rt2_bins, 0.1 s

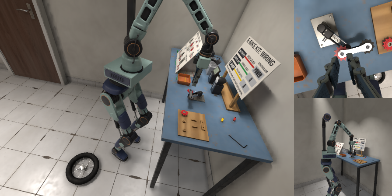R 423 134 153, 1 -1 -100, 33 -94 1, 20. Base. Camera 494 -709 662, -31 68 -66, 86 50 11

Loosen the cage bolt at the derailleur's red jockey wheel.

0 128 128 124 128 128 129 218 128 128 128
